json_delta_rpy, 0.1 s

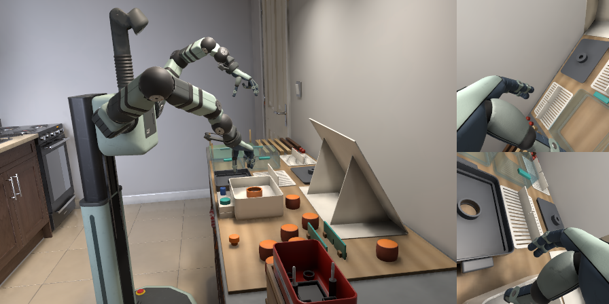R 491 -107 114, 1 1 -100, 69 73 1, 59, tips 13 3 105, 20 75 105, 5 75 105, -9 34 55. L 498 260 351, 0 0 -100, -100 0 0, 81, tips 13 11 103, 20 -89 104, 6 -89 105, -8 -33 56. Base. Camera 553 -1310 462, -9 97 -23, 100 8 -6

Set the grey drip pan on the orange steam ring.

{"right": {"position": {"x": -4.5, "y": 12.8, "z": -2.8}, "rotation": {"roll": -0.1, "pitch": 0.0, "yaw": 4.3}}}
